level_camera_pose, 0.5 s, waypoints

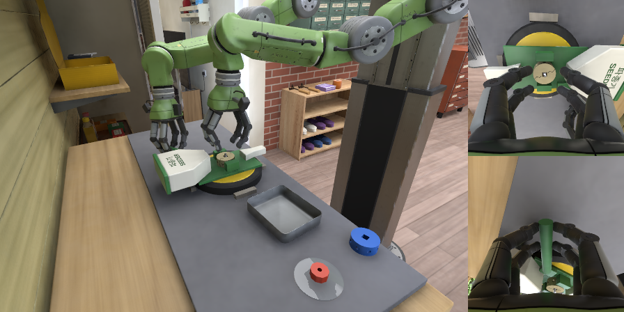R -198 344 688, 3 98 -20, 50 16 85, 16, tips 18 -16 146, 18 16 146, -18 17 146, -18 -16 146. L -30 291 614, -7 100 -4, -89 -9 -46, 42, tips 18 29 146, 18 -29 146, -18 -29 146, -18 28 146. Base. Camera 411, -2 48 88, 100 3 0
R450586422503598480550516585016t500500500i500500500m500500500r500500500 L492573403493600496411491454042t500500500i500500500m500500500r500500500 B500500500

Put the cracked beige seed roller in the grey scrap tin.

R450586422503598481549516586002t500509497i500486494m500488496r500513495 L491573405492600496412491454042i500499500r500501500
